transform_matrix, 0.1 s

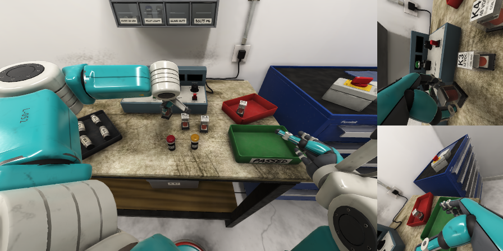R 358 -7 1046, 56 82 -14, 73 -56 -39, 63, tips 10 -8 81, 14 69 82, 3 70 83, -8 70 80, -19 69 68. L 336 314 978, -15 38 -91, -94 -35 0, 31, tips 10 -11 82, 16 -51 83, 5 -52 82, -7 -27 38, -14 -27 34. Camera 110 52 1225, 58 44 -69, 60 -80 0
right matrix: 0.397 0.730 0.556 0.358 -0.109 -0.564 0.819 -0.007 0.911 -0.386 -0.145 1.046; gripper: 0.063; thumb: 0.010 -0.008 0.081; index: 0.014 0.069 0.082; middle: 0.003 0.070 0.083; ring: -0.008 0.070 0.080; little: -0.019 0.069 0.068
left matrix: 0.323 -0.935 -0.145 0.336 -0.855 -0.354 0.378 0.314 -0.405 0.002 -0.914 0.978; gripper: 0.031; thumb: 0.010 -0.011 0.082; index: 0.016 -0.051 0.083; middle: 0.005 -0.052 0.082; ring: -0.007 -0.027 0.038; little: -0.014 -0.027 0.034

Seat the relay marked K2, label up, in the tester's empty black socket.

right matrix: 0.396 0.731 0.556 0.358 -0.110 -0.564 0.819 -0.007 0.912 -0.386 -0.143 1.046
left matrix: 0.141 -0.988 -0.058 0.347 -0.903 -0.152 0.403 0.327 -0.407 -0.005 -0.913 0.963; gripper: 0.016; thumb: 0.011 -0.025 0.079; index: 0.015 -0.044 0.082; middle: 0.004 -0.045 0.081; little: -0.013 -0.027 0.034
